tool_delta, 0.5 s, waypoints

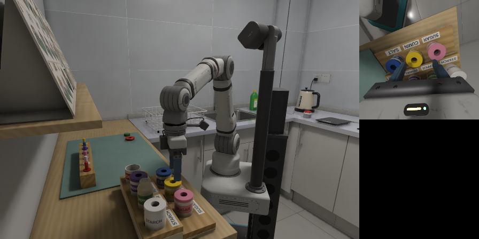R -13 310 586, 0 100 -1, 19 -1 -98, 70. Base. Camera 435, 0 24 97, 100 0 0

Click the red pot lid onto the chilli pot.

R449301514500500500501 B500500500
